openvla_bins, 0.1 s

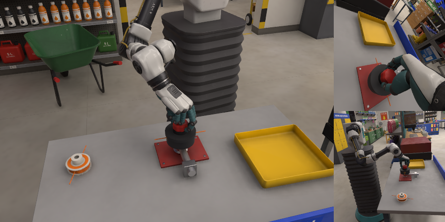R 43 41 863, 3 83 56, 84 28 -47, 36, tips 17 21 125, 25 71 125, 5 73 125, -10 41 60, -22 41 54. Base. Camera 638, -3 -83 -56

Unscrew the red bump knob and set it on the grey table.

128 128 128 126 95 106 57 128 129 127 128 127 128 128 128 128 128 128 128 128 128 128 128 128 128
